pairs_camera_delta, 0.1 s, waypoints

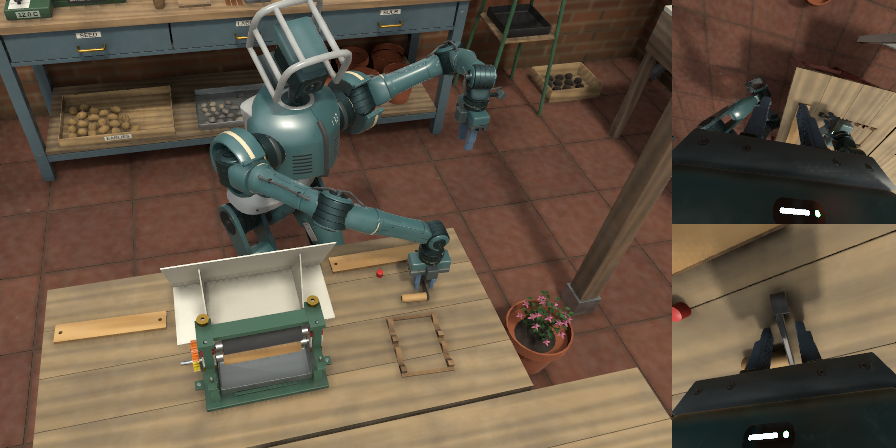R 250 171 1723, -4 69 73, 99 -8 13, 32. L 364 -235 1702, -5 68 73, 25 72 -65, 38. Base. Camera 1372, 5 -69 -73

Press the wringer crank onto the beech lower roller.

R: position x=+0 y=+0 z=+0 rotation rx=-0.1 ry=-0.4 rz=+0.0 grip=-32 | L: position x=+0 y=+1 z=+0 | base forward=+0 left=+0 turn_left=+0.0
